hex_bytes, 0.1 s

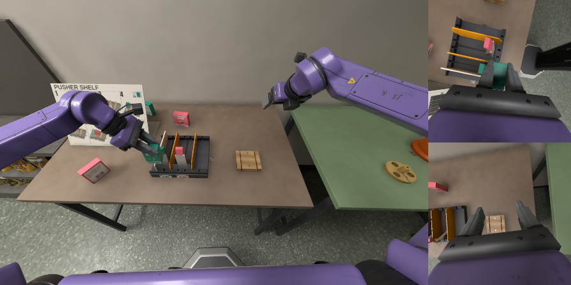R 218 327 450, -3 82 58, 100 0 5, 70. L -205 410 320, 53 85 6, 3 5 -100, 27. Base. Head -2 50. Camera 624, 0 77 64, 100 0 0

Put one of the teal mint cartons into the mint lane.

800800800800800800422800800800800800800FFF800800800800800
